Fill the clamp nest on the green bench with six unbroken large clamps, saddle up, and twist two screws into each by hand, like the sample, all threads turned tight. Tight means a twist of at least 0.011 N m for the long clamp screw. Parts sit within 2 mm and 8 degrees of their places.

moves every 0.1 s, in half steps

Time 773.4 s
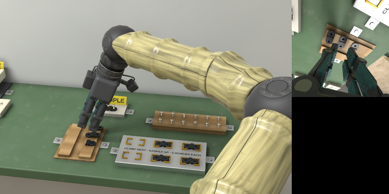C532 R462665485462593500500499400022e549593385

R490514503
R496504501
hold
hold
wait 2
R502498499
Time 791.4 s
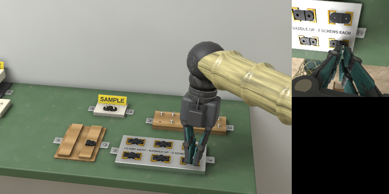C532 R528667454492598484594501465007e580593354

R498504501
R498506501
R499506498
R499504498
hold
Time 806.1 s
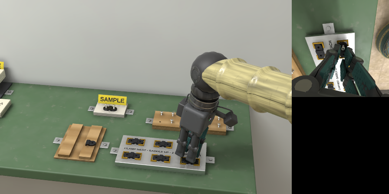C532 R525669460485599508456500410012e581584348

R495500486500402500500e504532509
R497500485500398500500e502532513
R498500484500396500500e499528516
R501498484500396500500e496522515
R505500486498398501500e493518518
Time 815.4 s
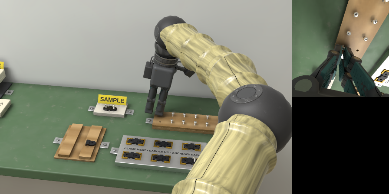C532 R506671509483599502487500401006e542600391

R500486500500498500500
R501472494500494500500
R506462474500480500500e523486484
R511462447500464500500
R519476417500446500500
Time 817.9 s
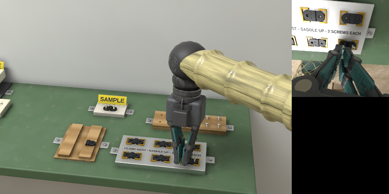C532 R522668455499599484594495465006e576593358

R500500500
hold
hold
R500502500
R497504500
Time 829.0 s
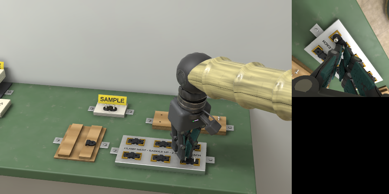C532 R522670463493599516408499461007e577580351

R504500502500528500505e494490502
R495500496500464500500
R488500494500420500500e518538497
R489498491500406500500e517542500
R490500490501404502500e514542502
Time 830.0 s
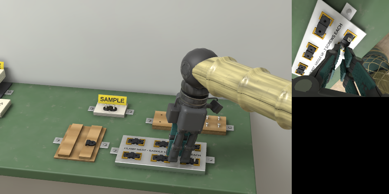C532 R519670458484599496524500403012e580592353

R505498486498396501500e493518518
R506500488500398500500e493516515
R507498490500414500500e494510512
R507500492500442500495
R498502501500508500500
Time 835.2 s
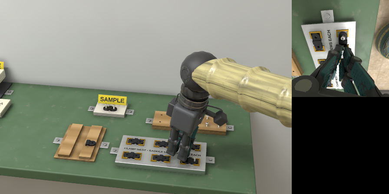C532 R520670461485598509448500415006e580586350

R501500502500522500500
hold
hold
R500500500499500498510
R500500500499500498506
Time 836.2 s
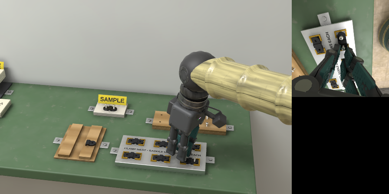C532 R520669462487599510440500420013e579584351

R493470528500480500500
R487480554498466501500
R482492577498452501500
R478496593500444500500e445536584
R480500599502440499500e436542589
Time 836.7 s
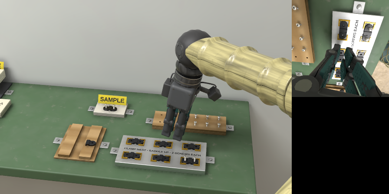C532 R516664477483599504471499404013e570589364

R482502597503438500500e429540589
R485504585501442502500e429536579
R487506567502450499500e437534566
R492514543502464499500e456526542
R498522524502476499500
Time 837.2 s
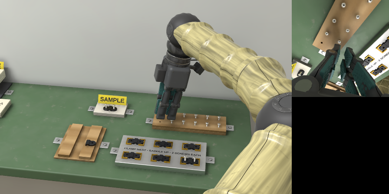C532 R513666497482598495519499402013e553599383

R501514509502488499500
hold
hold
hold
R498508501
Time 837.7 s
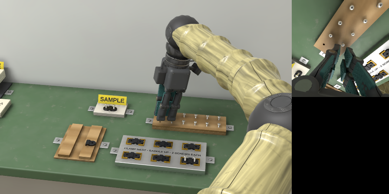C532 R513668498483598495524499403013e552600384

R500516503
R498518501
R500512500
R500506500
hold
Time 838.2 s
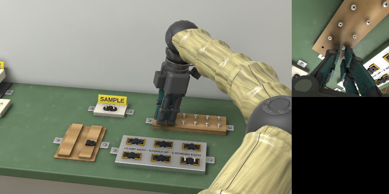C532 R513671498483598495524499403013e552601385

hold
R499498498502500499494
hold
hold
hold
hold
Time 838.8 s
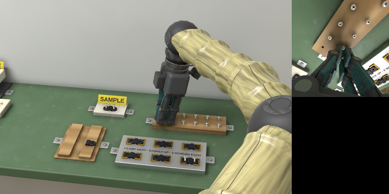C532 R513671498484599496524500403007e552601385

R500500500500500500497
hold
hold
R499484498500498500500
R502466493500492500500
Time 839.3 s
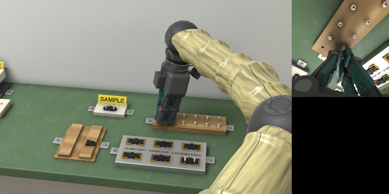C532 R513670498484599496525500403006e552600384

R515460469500472500500e524486478
R530466439498450501500e545488460
R548480413498432501500e565492440
R556490397498422501500
R556498400498418501500
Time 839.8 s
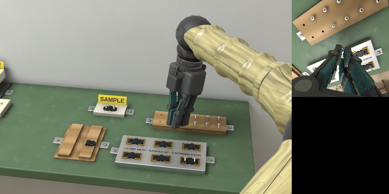C532 R522663481488599489566500425006e565597373

R549502415498422501500e553500444
R535514440498438501500e538510460
R521522465498458501500e522514479
R508518484497480500500
R499512496
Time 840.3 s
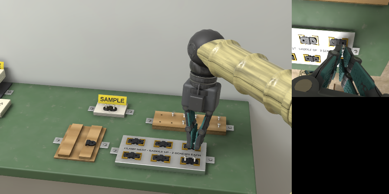C532 R530667467494599484593500464006e574598363

hold
R500502500500500500500
hold
hold
R498500501501500504500
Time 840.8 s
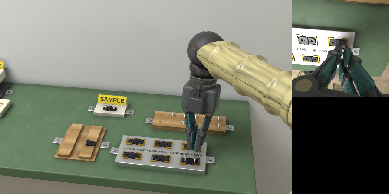C532 R530667467494598484593500464006e574598364

R498500504500500510500
hold
R500502500
hold
hold
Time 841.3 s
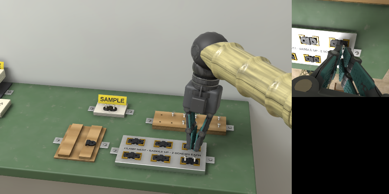C532 R530668468490598484593504464006e574600363

hold
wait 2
R498502501
R498504501
R498506501
R500504500
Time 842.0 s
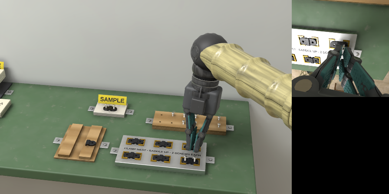C532 R530669468490598484593504464006e574600364

hold
R500502500500500500497
hold
hold
R499498498500500500497
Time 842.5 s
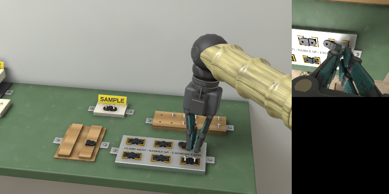C532 R530669468490598484593504464007e574600364

R499498498500500500505
R500500500
hold
hold
R499494498
R499490498
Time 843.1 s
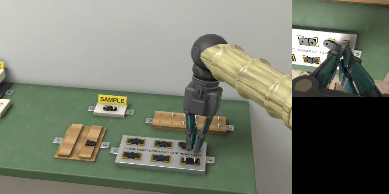C532 R530669468489598484593504464007e574600363

R500484500
R498482501500502500500
R495480504502510499500
R491480509502520499500e499494498
R486484518502532499500e495500506
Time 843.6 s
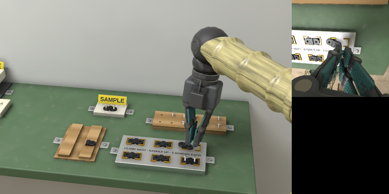C532 R529664468489598485590504457007e574598363

R480492524502544499500
R475498530503556498500
R473498534502562496500
R471498541502568496500e480490520
R470500544504574495500e480490520
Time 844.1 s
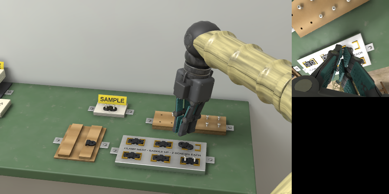C532 R523663477485599493558503418007e570595367

R470502547502580493500e473486524
R469498550501584494500e465480530
R467500554501586494500e459480535
R470502554500588493500e454480536
R473500552498588494500e449480539
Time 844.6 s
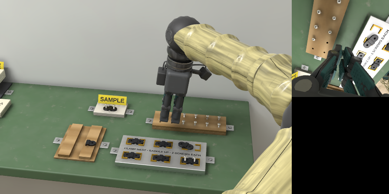C532 R515663491490599503484502401007e560591376

R479500550496588495500e447482539
R483502545498584497500e450484537
R485506541498582497500e450490537
R489510535496578495500e452496533
R490512530496572495500e457500529
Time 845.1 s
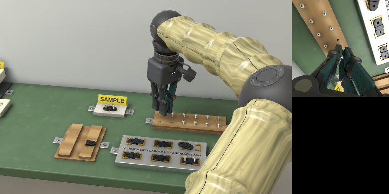C532 R510665502497600505419500441007e546588386

R493514525498564497500
R496516518497558500500
R501518512497550500500
R502518506497540500500
R501514502500526500500
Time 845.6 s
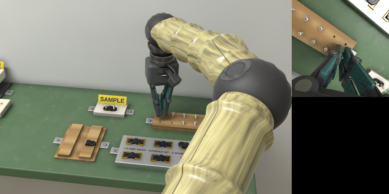C532 R510669507500600502401500487007e538588391

R500510500500514500500
R500506500
hold
hold
hold
R500500500
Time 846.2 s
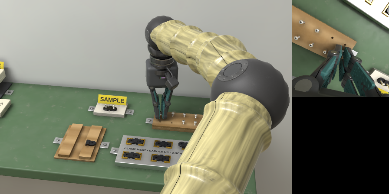C532 R510671507500600502400500493007e538589391

R500504500e506510498
R500508500
R500510500
R500508500
R499508498
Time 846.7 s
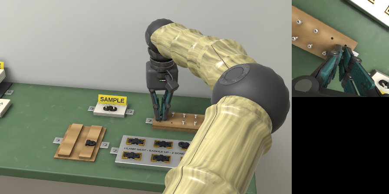C532 R510673507500600502400500493006e538591391

R499506498
R500500500
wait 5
R500500500500500500510
R500500500500500500506
hold
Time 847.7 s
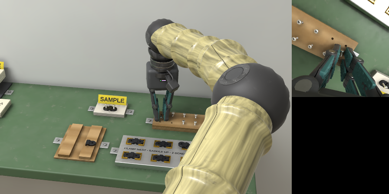C532 R510673507500600502400500493013e538591391

R497500500
hold
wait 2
R500498500
R500494500
R500490500503500500500
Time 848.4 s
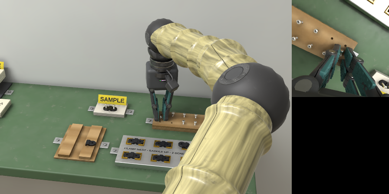C532 R510672507500600502400500493013e538590391

R499486498507500500500
R500482497526498501500
R502480493547496503500
R503474488564494506500e597450409
R501476487572494507500e594456404
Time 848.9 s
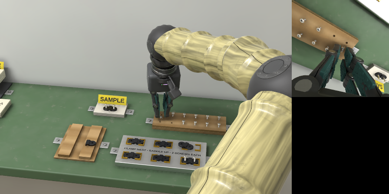C532 R510668506498595532400501491013e552581379

R497482490561494510500
R495490494543494508500
R498496497534496505500e514472472
R499500496532498504500
R501498494531498505500
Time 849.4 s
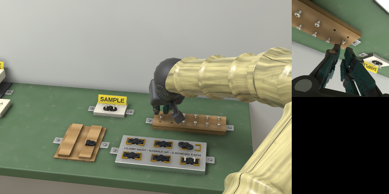C532 R510665505492572569401501488013e561573366

R499504496529496506500
R500504497525496504500
R500502497517498503500
hold
hold
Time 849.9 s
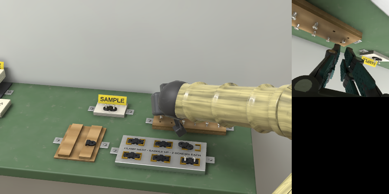C532 R510666504488559580401500486013e571585361

hold
hold
hold
R498502501
R501506502
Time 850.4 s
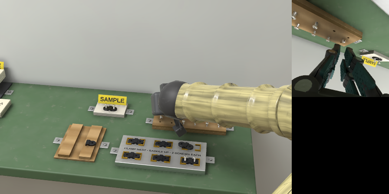C532 R510666504488559580401500486013e572585361

R501510502
R501512502
R500512500
R500510500
R500508500
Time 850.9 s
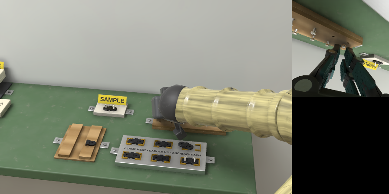C532 R511669504488559580401500486013e572587362

R498510501
R497508500
R500500500
R500500500
hold
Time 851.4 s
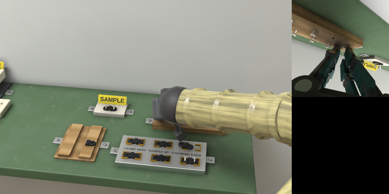C532 R511669504488559580401500486013e572588362

hold
hold
hold
R497500500500500500494
hold
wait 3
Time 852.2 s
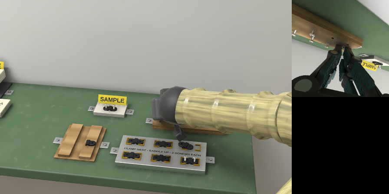C532 R510670504488559580401500486007e572588362

R500498500500500500497
hold
hold
hold
R500490500
R499480498497502500500
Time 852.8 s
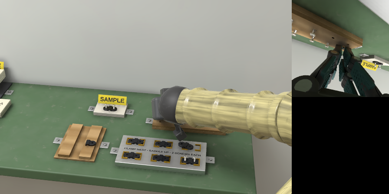C532 R511669504488559580401500486006e572588362

R499472496486506498500
R501468494474510494500e443406517
R505474489465514496500e455434516
R507490480459516498500e479484515
R510500476454516499500e484502519
